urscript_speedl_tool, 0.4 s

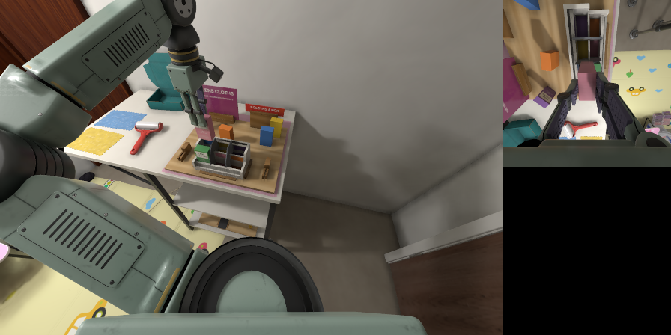R -150 290 431, -1 100 1, -28 1 -96, 27. Base. Camera 502, 0 78 63, 100 0 0

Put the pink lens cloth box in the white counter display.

speedl(in_tool([0.092, 0.049, 0.024, 0.00, 0.00, -0.05]), a=5)
rq_move(201)
set_base([0.000, 0.000, 0.000])
